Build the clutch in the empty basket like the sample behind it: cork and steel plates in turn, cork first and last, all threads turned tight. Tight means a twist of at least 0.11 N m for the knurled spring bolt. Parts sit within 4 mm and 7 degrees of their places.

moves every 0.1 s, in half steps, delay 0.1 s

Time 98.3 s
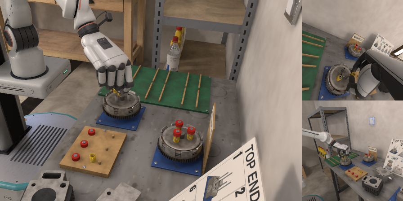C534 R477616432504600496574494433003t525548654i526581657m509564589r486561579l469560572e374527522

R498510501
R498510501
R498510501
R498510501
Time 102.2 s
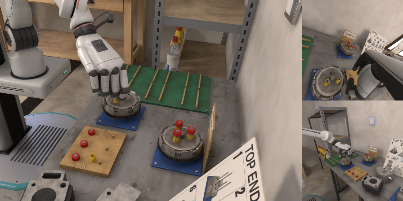C534 R474614419504600496564494423016t524540655i524593657m509562605r486557594l470556585e378529517

R476506393498536501500
R476508393498536501500
R479520398498532501500
R479542407498530501500
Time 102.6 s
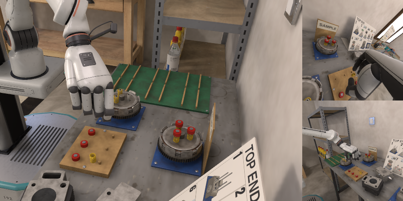C534 R470615396503600496542496409016t524540655i524593657m509562605r486557594l470556585e385534505

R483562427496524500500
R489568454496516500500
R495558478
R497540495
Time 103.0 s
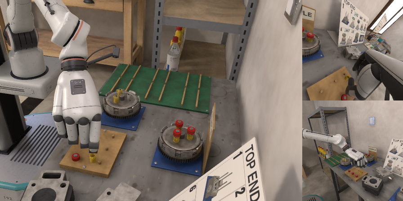C534 R467626379502600496525496403016t524540655i524593657m509562605r486557594l470556585e392542494

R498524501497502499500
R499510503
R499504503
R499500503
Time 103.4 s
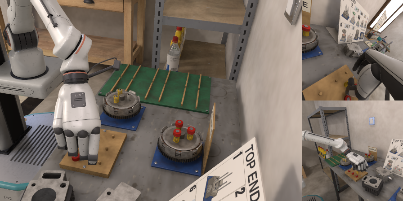C534 R466633378502600495523495403016t524540655i524593657m509562605r486557594l470556585e393543492

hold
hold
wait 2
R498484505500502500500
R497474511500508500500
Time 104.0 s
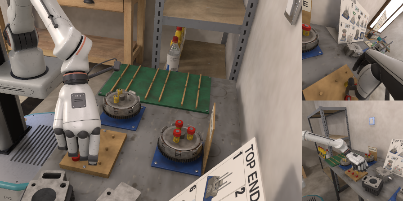C534 R466633378502600495524494403016t524540655i524593657m509562605r486557594l470556585e393543492

R495474521500514500500
R494486526501518502500
R492498527501520502500
R493506524501518502500
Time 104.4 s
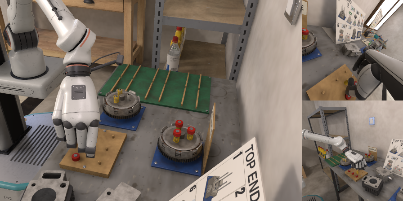C534 R466629382501600495514495401016t524540655i524593657m509562605r486557594l470556585e392541495

R494512519501512502500
R495516512501508502500
R498514508
R500508504
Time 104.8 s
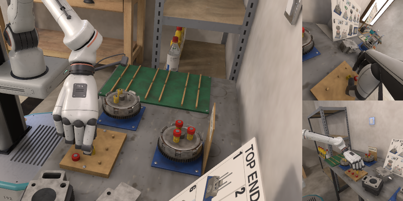C534 R464631385500600495504495400016t524540655i524593657m509562605r486557594l470556585e393540497

hold
hold
hold
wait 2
R498506501
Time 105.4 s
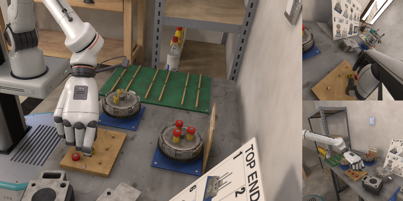C534 R464633386500600495504495400016t524540655i524593657m509562605r486557594l470556585e394541497

R497516499
R497520499
R498516501
R496514502
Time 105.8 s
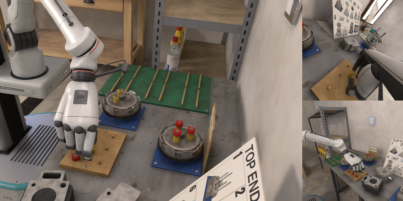C534 R464636385500600495504495400016t524540655i524593657m509562605r486557594l470556585e394541496

R499512503
R499508503
hold
hold
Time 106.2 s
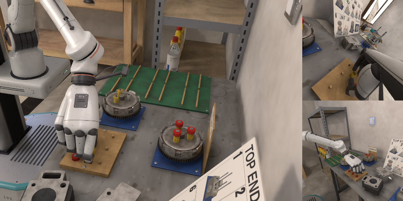C534 R464639385500600495504495400016t524540655i524593657m509562605r486557594l470556585e395542496

R498496501
Rt500504500i500496500
Rt500506500i501494500
hold
Ri501494500
Ri500494500
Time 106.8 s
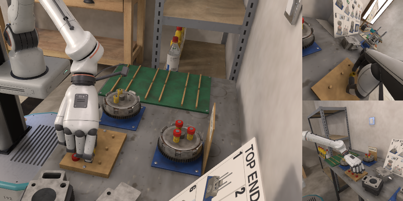C534 R464639385500600495504495400009t524545655i525588657m509562605r486557594l470556585e394542495

Rt500502500i500494500
Rt500503499i501494499
Rt500504500i501494499
Rt500501499i500497498
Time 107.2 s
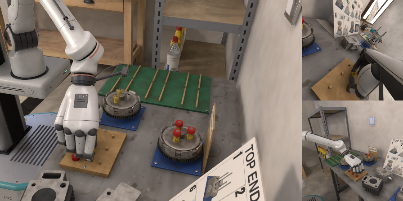C534 R464639385500600495504495400004t524547655i525582658m509562605r486557594l470556585e394542495

Rt501503498i501496497m500500496r500501496l500500497
Rt501504497r500500496l501500496
Rt501506498i501495498m500500495r500500496
Rm500500495r500500496l501501496
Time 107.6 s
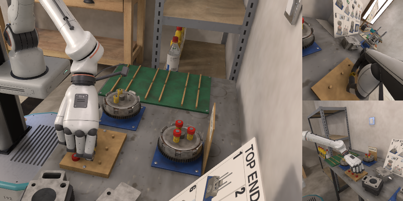C534 R464639385500600495504495400003t525547654i526581657m509562602r486557591l470556582e394542495

R499496503t500505499r500500496
R499492503m500500496r500501496l501501497
R498488501m500500496r500501496l500501497
R498484501
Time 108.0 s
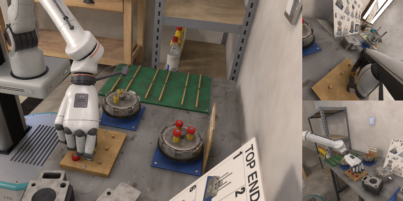C534 R464638385500600495504495400003t524547655i526581657m509562597r486557586l470557578e394542496

R500470504m500500496r499501496l500501497
R505452513
R514434534m500501497r499501497l500501497
R524426557498502501500
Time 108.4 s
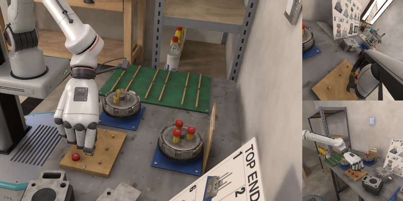C534 R465632386500600495504495400003t524547655i526581657m509562592r486558582l470558574e393540497

R535438581m500502498r500502499
R541460596500502500500
R544472601503502501500
R545474603r499502499
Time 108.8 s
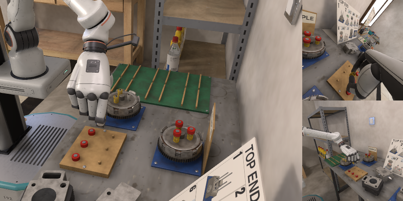C534 R471620402500600494502494400004t524547655i526581657m509564589r486560580l469559572e391535507

R545478603
R545480603503502501500
R540486590
R531494574
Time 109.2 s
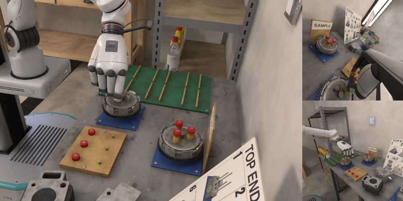C534 R480616421500600494501494400004t524547655i526581657m509564589r485561579l469559572e390532516

R521504550503500501500
R511510528
R502510512
R500506504
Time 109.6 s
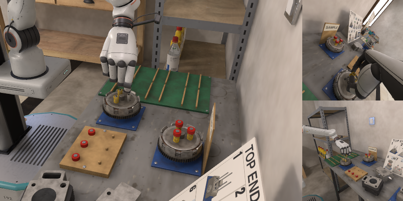C534 R486615435500600494500494400004t524547655i526581657m509564589r485561579l469559572e391532519

hold
R498500501
hold
hold
hold
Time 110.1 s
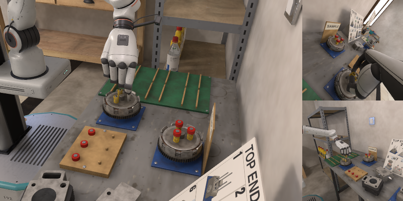C534 R486616436500600495501495400004t524547655i526581657m509564589r485561579l469559572e391532519

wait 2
R499500498
R500504496
R500506496
R499508498
R497510499
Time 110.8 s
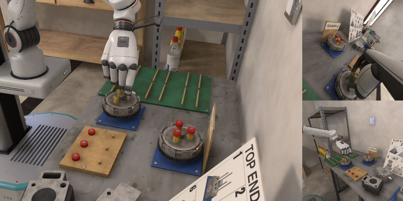C534 R486617435500600495501495400004t524547655i526581657m509564589r485561579l469559572e392532519

R496510500
R498510501
R498510501
R498510501
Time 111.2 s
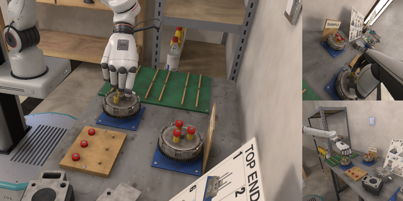C534 R486620435500600495501495400004t524547655i526581657m509564589r485561579l469559572e392533518

R498508501
R498510501
R498510501
R498510501
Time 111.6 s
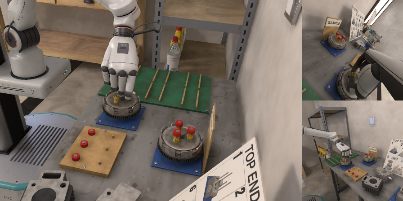C534 R486623435500600495501495400004t524547655i526581657m509564589r485561579l469559572e393533518

R498508501
R498508501t502505498
R498506501
hold
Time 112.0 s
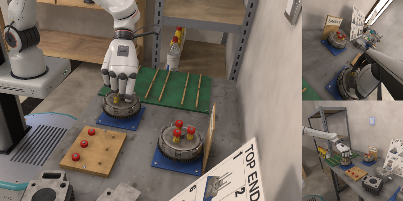C534 R486625435500600495501495400004t525547655i526581657m509564589r485561579l469559572e394533518

hold
hold
Rt500503499i500497499
Rt500501500i500499500l500500501
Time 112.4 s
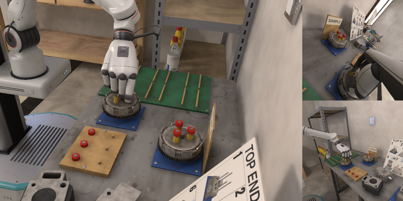C534 R486625435500600495501495400004t526548654i526581657m509564589r485561579l469559572e394533518

Rt500499500i500501500l500500501
Rt500498500i500502500l501500500
Rt500497499i500502499l501500500
Rt500497500i500503500
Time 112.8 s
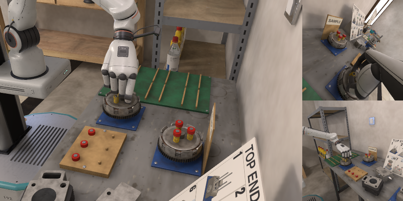C534 R486625435500600495501495400006t526546655i526583658m509564589r485561580l469559573e394533518

Rt499497500i499506499m500499505r500499502l500499502
Rt499499500m500498510r501497508l500499505
Rt499501500m500497511r500498505l501498504
Rm500500508r501496506l501498507
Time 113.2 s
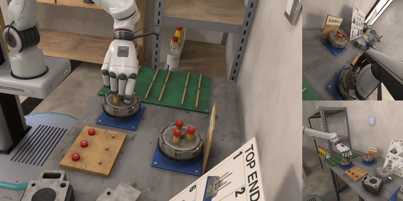C534 R486625435500600495501495400011t525543654i525589656m509562597r486559585l468558576e394533518

Rm500499505r500497505
Rm500500503l500500504
Rm500500503r500500503l501500502
Rr500501502l501500502
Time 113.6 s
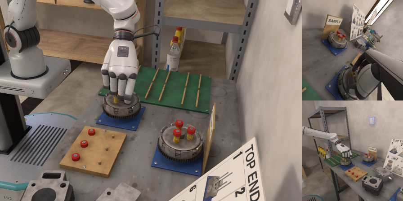C534 R486625435500600495501495400010t525544654i525589656m509561604r486556591l469556582e394533518

Rr500501502l501500502
R498490501t499495500i499505500r500501502l501500502
R497474499r500501502
R492454493500498500500l500499501
R479434482500494500500i500501500
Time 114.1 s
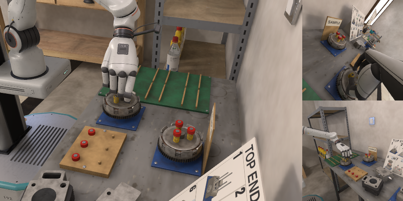C534 R486623435500600495501495400015t524541654i524593657m509561605r486557593l470556585e393533518

R462436464500488500500
R443462442500480500500
R430492426499474498500
R424514423499474498500
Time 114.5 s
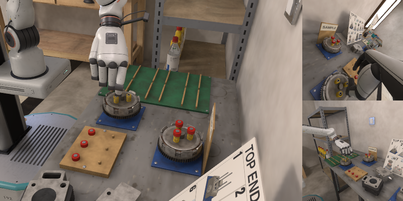C534 R477612425500600495513495401018t524539654i524594657m509561605r486557594l470555585e386530519

R426534426499476498500
R434558433499478498500
R447572449499482498500
R465576469499490498500
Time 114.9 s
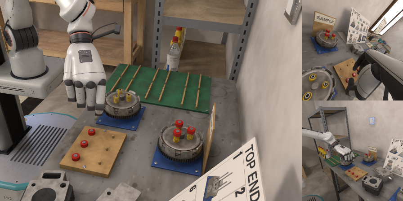C534 R463621410501600496530496405018t524539654i524594657m509561605r486557594l470555585e380529516

R482564484497496499500
R493544495497498499500
R498526501
R499512503
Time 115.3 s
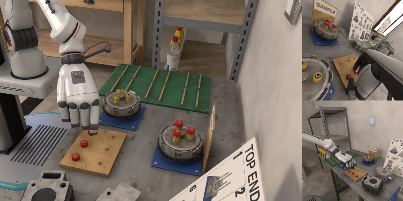C534 R460633406502600495534495406018t524539654i524594657m509561605r486557594l470555585e381531511

R499506503
hold
hold
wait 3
R500510500
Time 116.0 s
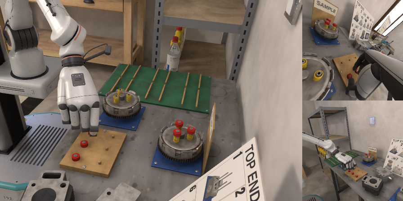C534 R460635406502600495534495406018t524539654i524594657m509561605r486557594l470555585e381531511

R500522500
R499528503
R499520503
R499510503
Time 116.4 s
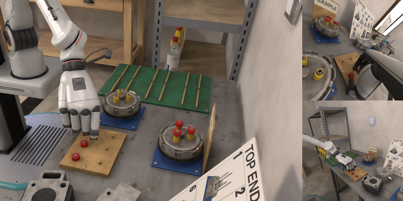C534 R460639406502600495534495406018t524539654i524594657m509561605r486557594l470555585e382532510

hold
R498498501
hold
Rt501503500i500497500
Rt501505500i501495500
Ri501495500
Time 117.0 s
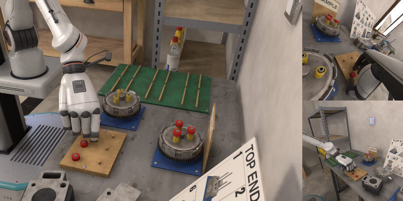C534 R460640406502600495534495406017t524540654i524594657m509561605r486557594l470555585e383532509

Ri501495500
Rt500501500i500495500
Rt500502500i500495500
Rt499503500i500495500
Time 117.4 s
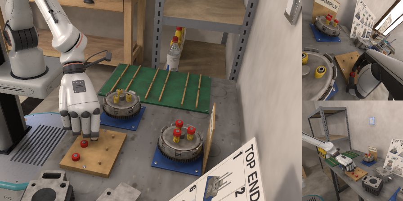C534 R460640406502600495534495406009t525544654i525587657m509561605r486557594l470555585e383532509

Rt500499500i500499499
Rt500501499i500498498m500500499r500500499l501500498
Rt501504498i501496497m500500496r500500496l501501496
Rt501505498i501495498m500500495
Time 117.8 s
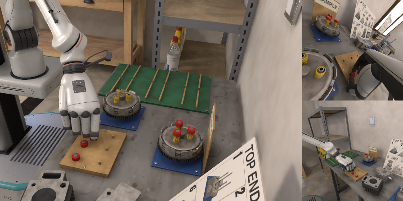C534 R460640406502600495534495406008t524544654i525585656m509561605r486557594l470555585e383532509

Rm500500495r500500496l501501496
Rt501506498i501495498m500500495r500500496l501501496
R498496501t500506498m500500496r500500496
R498492501m500500496r499501496l500501497
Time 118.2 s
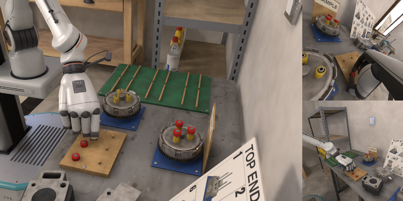C534 R460640406502600495534495406006t525545654i526584656m509562598r486557588l470557579e383532509

R500490500m500500496r499501496l500501497
R501484502m500500496r500501496l500501497
R502470504m500501496r500501496l500501497
R507452508500504500500
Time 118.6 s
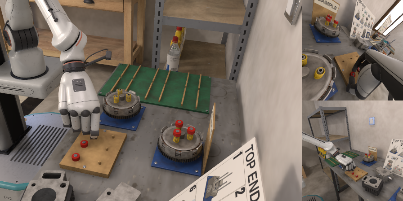C534 R460638406502600495534495406006t524546654i526584656m509562593r486558583l470558575e382531510

R520436523500512500500m500502498r499502498l500501498
R536426542500520500500
R555428559500526500500
R564446572501532502500m500500499r500502499
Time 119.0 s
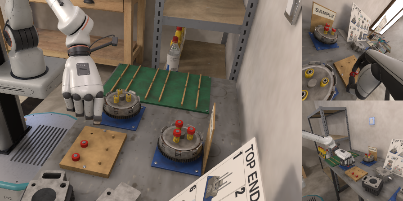C534 R464626411502600495526494404007t524546654i526584656m509564590r486560580l469559573e381530515

R572458577501536502500
R571464575501536502500
R561474567502532504500
R550486555504526503500
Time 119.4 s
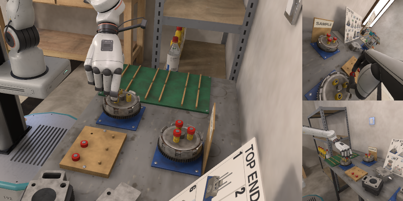C534 R478616426501600494501494400007t524546654i526584656m509564589r486561580l469559572e387531518

R533500536503518501500
R519506522500510500500
R507508510
R501506502
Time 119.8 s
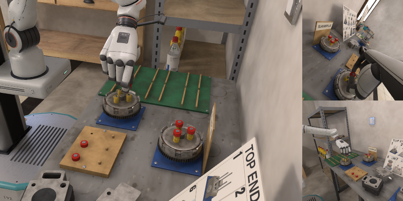C534 R486614435499600494486494401007t524546654i526584656m509564589r486561580l469559572e395534518

R498502501503500501500
hold
hold
hold
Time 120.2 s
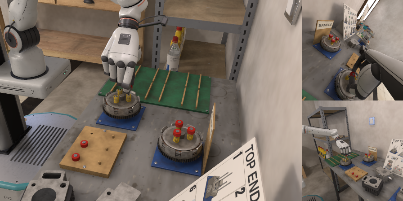C534 R486615436499600495486495401007t524546654i526584656m509564589r486561580l469559572e396534518

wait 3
R497502499
R496506497t502506498i501495499
R497508499
R498506501
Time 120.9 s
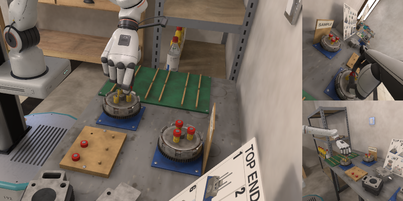C534 R486616435499600495486495401007t525546654i526584656m509564589r486561580l469559572e396534518

R498506501
R498506501
R498508501
R498506501
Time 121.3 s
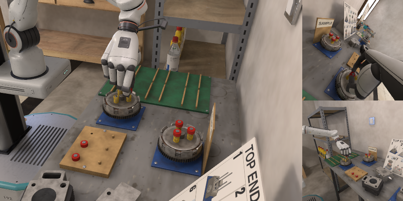C534 R486618435499600495486495401007t526546654i526584657m509564589r486561579l469559572e396534517

R498506501
R498510501
hold
hold
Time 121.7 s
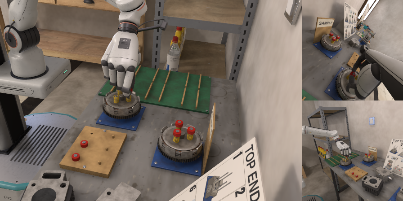C534 R486619435499600495486495401006t526547653i526584657m509564589r486561580l469559572e396534517

hold
R496504500
R496502500
R498502501
hold
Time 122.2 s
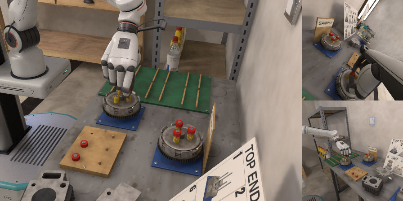C534 R486619435499600495486495401006t526547653i526584657m509564589r486561580l469559572e396534517

hold
hold
R498496501
R498492501
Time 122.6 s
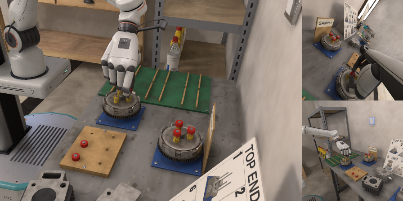C534 R486619435499600495486495401006t526547653i526584657m509564589r486561580l469559572e396534517

hold
R497494499498500501500
hold
R498498501
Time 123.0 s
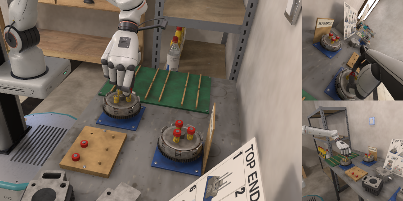C534 R486618435499600495486494401006t526547654i526584657m509564589r486561580l469559572e396534518

R496502502
R496506502
R498506501
R500506500t500505499i500494497
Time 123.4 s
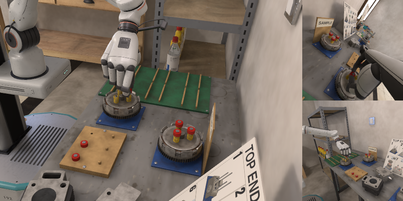C534 R486619435498600494486494401006t526547654i526584657m509564589r486561580l469559572e396534518

R498506501
R498506501
hold
hold
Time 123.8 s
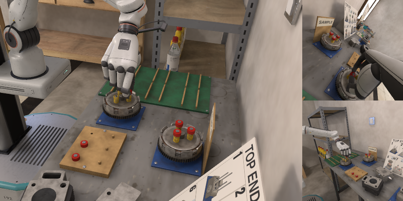C534 R486620435499600494486494401006t525546654i525584657m509564589r486561579l469559572e397534517

R498498501
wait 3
Rt500504499i501495498
Rt500502499i500498499
Rt500499500i500501500
Rt500499500i500501500
Rt500498500i500501500
R488498511t500499500
R474498523501500497500
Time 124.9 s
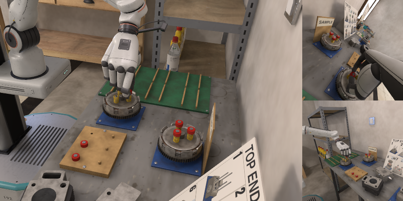C534 R486620435498600494486494401009t525545654i525586657m509564589r486561579l469559572e397535517

R472496506t500501500
R485496476
R524498464i500500499m500500502r501499501l500499501
R561500474m500499508r501496504l500498505
